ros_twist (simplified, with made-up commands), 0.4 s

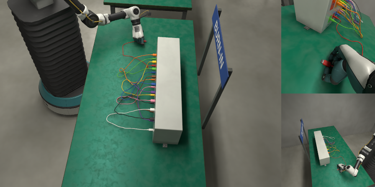R 440 -481 -4, 23 -19 -96, -62 -78 0, 16, tips 17 26 106, 17 69 107, 7 44 74, -10 40 66, -21 39 60. Base. Camera -501 -1514 1344, 39 42 -82, 77 -64 3

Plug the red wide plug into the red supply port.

twist: {linear: {x: -0.002, y: 0.000, z: 0.000}, angular: {x: 0.00, y: 0.00, z: 0.00}}
gripper: {position: 0.010}
thumb: {thumb_x: 0.000, thumb_y: 0.011, thumb_z: 0.000}
index: {index_x: -0.001, index_y: -0.010, index_z: 0.000}
middle: {middle_x: 0.000, middle_y: 0.000, middle_z: 0.000}
ring: {ring_x: 0.000, ring_y: 0.000, ring_z: 0.000}
little: {little_x: 0.000, little_y: 0.000, little_z: 0.000}
cmd_vel: {linear: {x: 0.000, y: 0.000}, angular: {z: 0.000}}
